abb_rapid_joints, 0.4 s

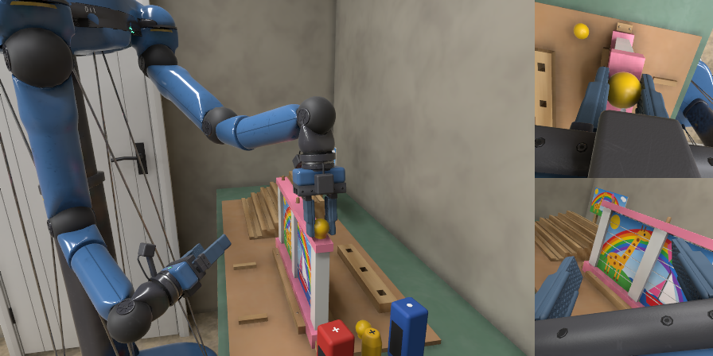R joints 33 -10 89 99 -106 52, 383 -159 209, 32 93 19, 79 -37 49, 94. L joints -33 56 49 5 -96 -33, 631 -168 280, 7 -16 -98, -92 -39 0, 32. Torso joints 742. Base. Camera 691 -798 581, -24 92 -29, 97 25 -3
T_ROB_R: MoveAbsJ [32.9,-10.2,89.4,98.7,-105.7,51.7], vmax, fine, tool0;
T_ROB_R: g_MoveTo 93.9;
T_ROB_L: MoveAbsJ [-33.0,56.2,48.6,5.5,-96.4,-33.2], vmax, fine, tool0;
T_ROB_L: g_MoveTo 31.7;
Set_torso [741.6];
Set_base [0.0,0.0,0.0];

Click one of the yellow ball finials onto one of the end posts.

T_ROB_R: MoveAbsJ [32.8,-9.7,88.6,98.7,-105.6,51.7], vmax, fine, tool0;
T_ROB_L: MoveAbsJ [-32.9,56.8,43.7,5.5,-92.3,-33.7], vmax, fine, tool0;
T_ROB_L: g_MoveTo 0.0;
Set_base [-0.1,0.0,0.0];
